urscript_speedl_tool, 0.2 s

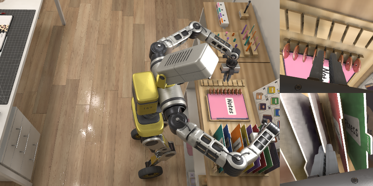R 641 1338 467, 0 100 0, 100 0 0, 2. L 593 1417 945, 0 97 -26, 100 0 1, 12. Base. Camera 2310, 1 86 51, 100 -1 0

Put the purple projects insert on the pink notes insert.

speedl(in_tool([0.002, 0.004, -0.113, 0.00, 0.00, 0.00]), a=5) # right
rq_move(255) # right
speedl(in_tool([0.000, 0.000, 0.000, 0.00, 0.00, 0.00]), a=5) # left
rq_move(227) # left
set_base([0.000, 0.000, 0.00])
